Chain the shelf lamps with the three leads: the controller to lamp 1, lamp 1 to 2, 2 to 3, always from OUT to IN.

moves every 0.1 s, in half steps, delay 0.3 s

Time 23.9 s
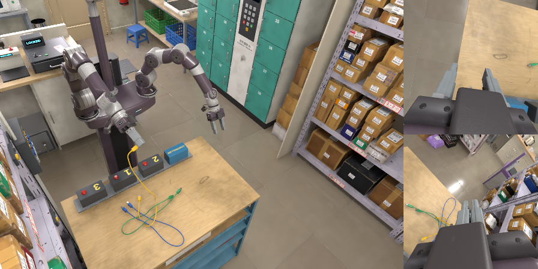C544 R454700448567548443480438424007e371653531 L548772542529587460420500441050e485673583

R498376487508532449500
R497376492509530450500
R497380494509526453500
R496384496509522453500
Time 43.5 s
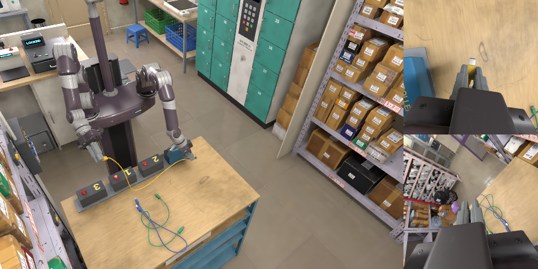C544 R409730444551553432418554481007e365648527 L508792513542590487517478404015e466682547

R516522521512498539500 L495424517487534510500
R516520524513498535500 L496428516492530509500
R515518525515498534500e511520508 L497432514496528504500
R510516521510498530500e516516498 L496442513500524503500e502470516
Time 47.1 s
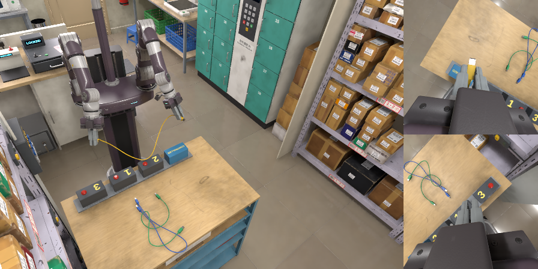C544 R389739476501586450400501499007e360651554 L491739531541587472445499416015e442647595

hold
hold
hold
hold
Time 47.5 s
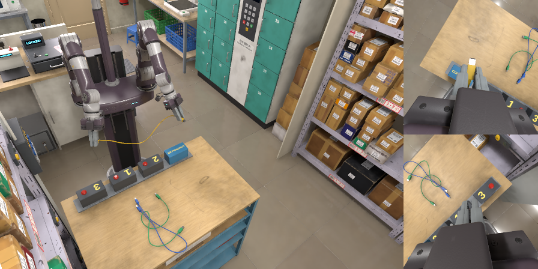C544 R389740475501587450400500499007e360651554 L491740530541587473445500416015e443647595

hold
hold
hold
R504522515498496492500 L485524522504504505500
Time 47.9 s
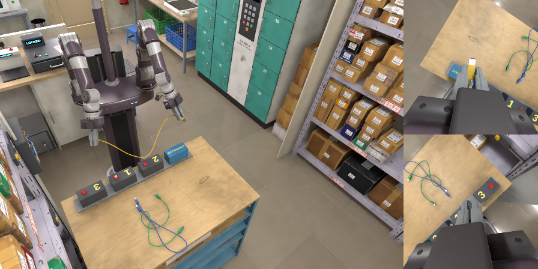C544 R389740475501587450400500499007e360651554 L491740530541587473445500416015e443647595

R511550529500490483500 L470554540508510510500
R517574543505484475500 L460578552508514513500
R519580547507480471500 L453586558509516516500
R515564535507484476500 L461570546505514513500
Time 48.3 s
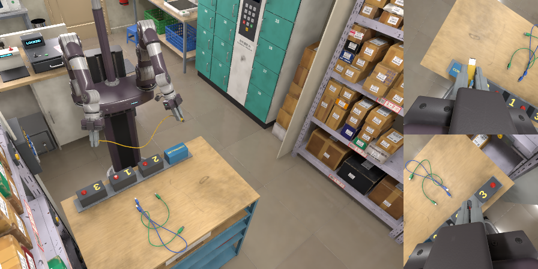C544 R390745477507586450400506496007e360652554 L488745534537589474442500418015e443648595

R512546525508488481500 L474548531503510509500
R510538524510490485500 L481536524503506507500
R508534524510490485500 L480534525501506506500
R508530524507490486500 L479532527498506506500
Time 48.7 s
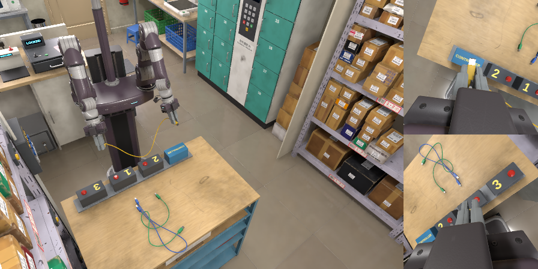C544 R394758484527586456404523485007e362651544 L481760543527593474435498424015e446650592

R508534527510490485500 L478536529500508507500
R512546532516486480500 L470554537499510512500
R516560537524482472500 L462570545498512513500
R518566544527478467500 L457582553497512512500
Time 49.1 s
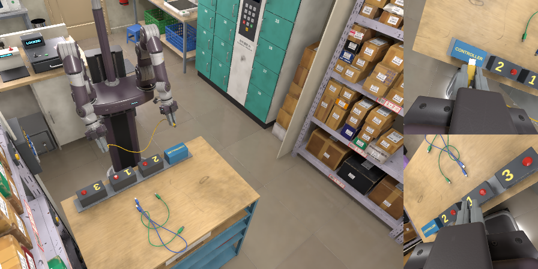C544 R396766489539585464408534480007e363654537 L477768548522594473431495427015e448653591

R518568548530476463500 L451592561497512512500
R516562545527478463500 L450590563497510508500
R512554539525482466500 L457582556501508503500e504560505
R512550535524484468500 L466576550501506498500
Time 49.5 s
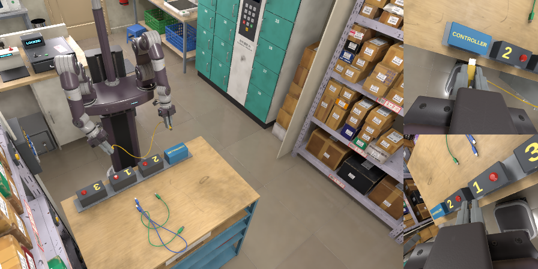C544 R400780497561578488422557476007e361667519 L470784557511595469426487434015e447666597

R514554533525482464500 L478586536500506493500
R514562533527480460500 L490596518497506486500
R510568528526480458500 L511592495493506478500
R506570519524484458500 L528578473487506472500
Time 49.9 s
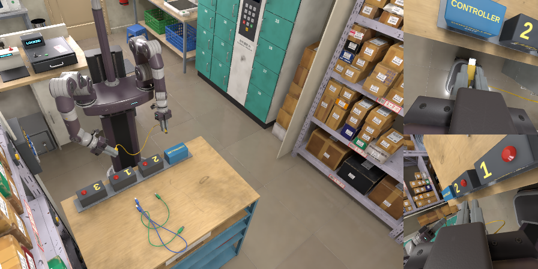C544 R403793506581558513445581480007e357688504 L462805566511594468422488438015e448680597

R504560512519488465500 L532562466487504472500
R502546508515492474500 L527546470490502476500
R500524507507496486500 L516524484493502486500e510542456
Le508518474
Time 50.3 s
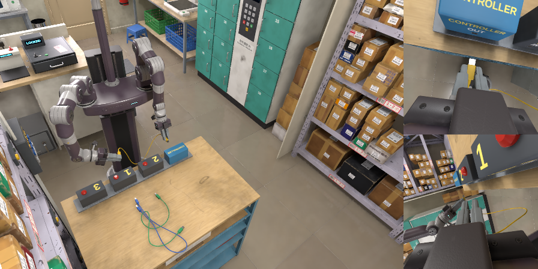C544 R405806509590532530470595489007e352719495 L467819561524589461419497441015e452699585

L499500502498500499500
hold
hold
hold
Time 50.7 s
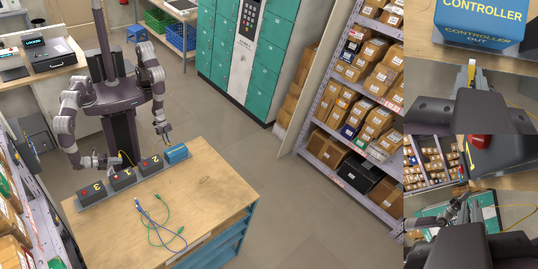C544 R405809510591525533476597491007e351726495 L469823559530586458419500442015e454704580

hold
L502500501
R501498503
hold
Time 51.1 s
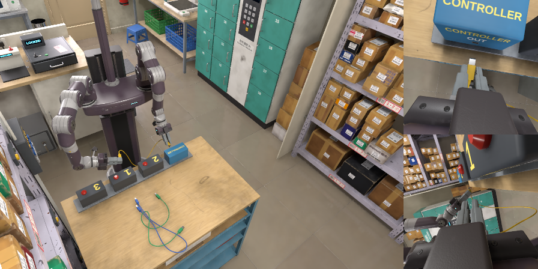C544 R405809510591526533476597491007e351726495 L469823559530586458419500442015e454704580

hold
hold
L508508488
L515516474e516518477
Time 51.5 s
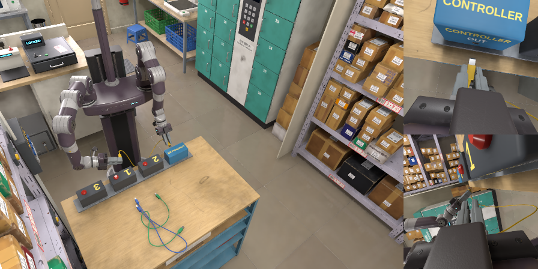C544 R405809510591526533476597491007e352726495 L469823559530586458419500442015e454705580

L519514472e519516472
L517508475e516510480
L512502482e512504486
L510498485
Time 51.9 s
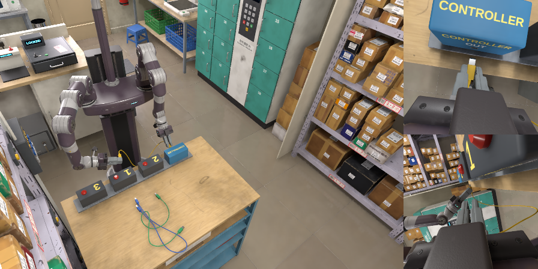C544 R405809510591526532476597491007e352726495 L472825555530586458419500442015e456707576

L511496488498500499500
L511498488
hold
L506498492
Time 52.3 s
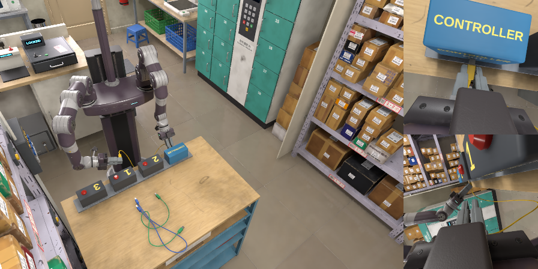C544 R405809510591526533476597491007e351726495 L474826551530586458419500442015e458708574

hold
hold
L507498490
L513498485
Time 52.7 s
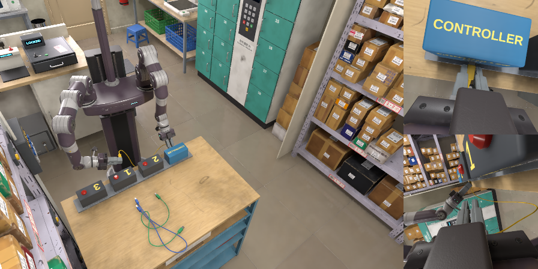C544 R405809510591526533476597491007e352726495 L475826550530586458419500442015e458708574

L516498480
L519498476
L519498476
hold
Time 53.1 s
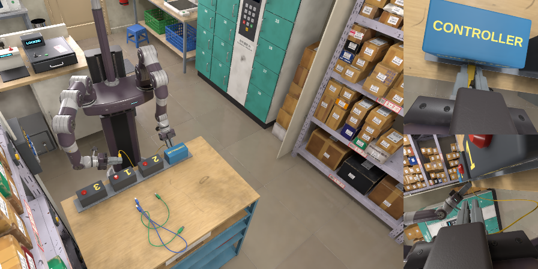C544 R404809510591526533476597491007e352726495 L475826550529586459419500442015e458707574

hold
L506498492
L500498500
L499496502
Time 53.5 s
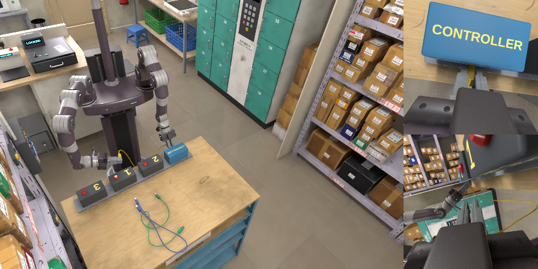C544 R404809510591526533476597491007e352726495 L476826549529587459419500442015e458707574

hold
hold
hold
hold
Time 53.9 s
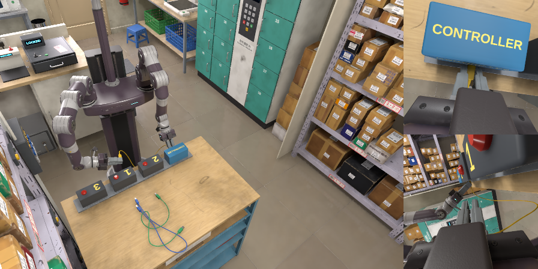C544 R405809510591526533476597491007e352726495 L476826549530586458419500442015e458707574

L499498502500500500500
hold
hold
hold
L499498502500500500525
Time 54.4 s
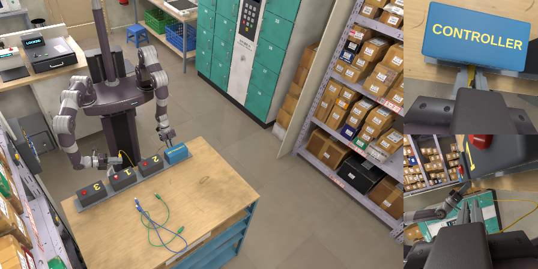C544 R405809510591526533476597491007e352726495 L476826549530586459419500442015e458707574

hold
hold
hold
L499496504
L492478512497500501500
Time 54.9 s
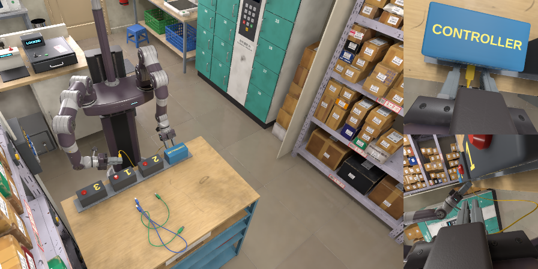C544 R405809510591526533476597491007e351726495 L476826549530586459419500442040e458707574

L481454521497502501500
L453442516499508504500
L421442502504516512500
L398448486510526521500
L386454476515534527500
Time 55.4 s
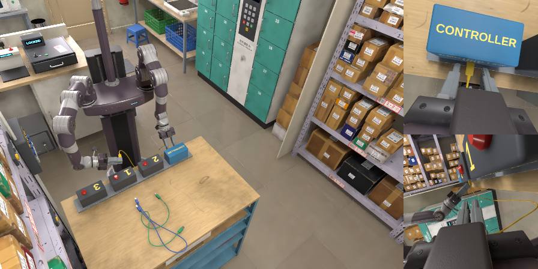C544 R405809510591526533476597491007e351726495 L473820552529586457418499443040e455700576

L380456474520540531500
R502498501 L379454478524540533500
L383452481525538531500
L385452480521534526500
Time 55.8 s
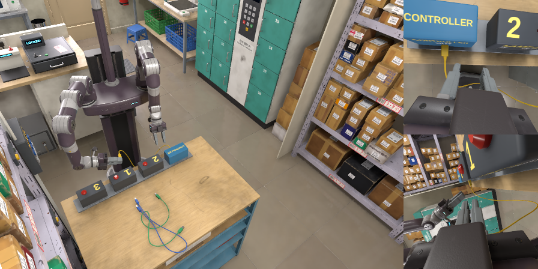C544 R405809510591526533476597491007e352726495 L451809548508592461409490459040e444686575

L385454477510526521500
L385454473496516517500
L392456467477502509500
L402462463463488501500
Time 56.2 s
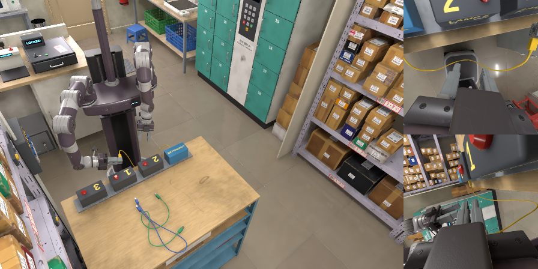C544 R405809510591526533476597491007e352726495 L427799543482596477405478481040e434675567

L436476473468484498500
L473490489
hold
hold
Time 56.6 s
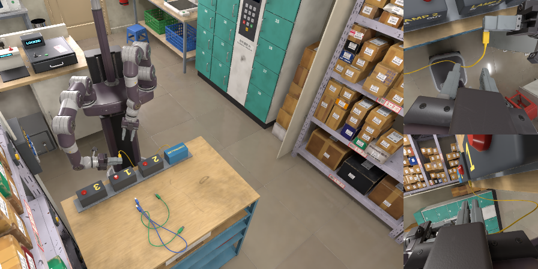C544 R405809510591526533476597491007e352726495 L405791535479590460406471484040e420673577

hold
hold
hold
hold
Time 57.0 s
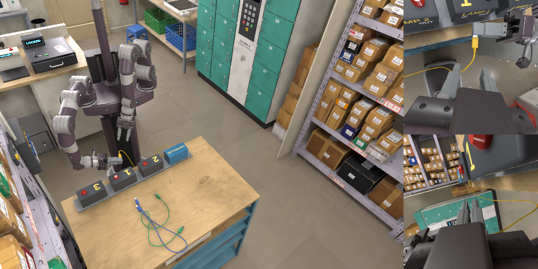C544 R405809509591526533476597491007e352726495 L404791534481588457406471482040e420673577

hold
L502498504
hold
hold
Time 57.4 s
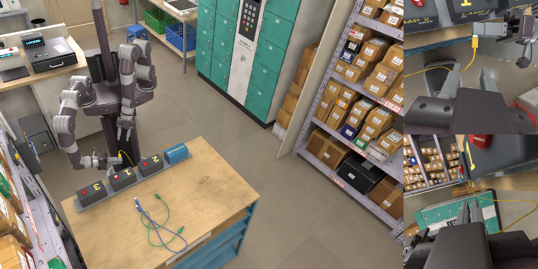C544 R405809510591526533476597491007e352726495 L403790535480588457406471483040e420673577

hold
L496516485495492497490
L491532467492486494500
L488542461490482493500
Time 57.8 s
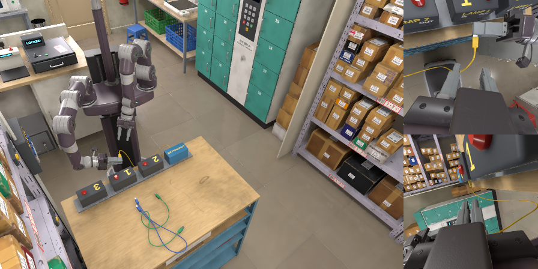C544 R405809510591526533476597491007e352726495 L404790535480588457406471483040e420673578

L489542459490482493500
L491540460490482493500
L491536463490484493500
L495532472492490497500
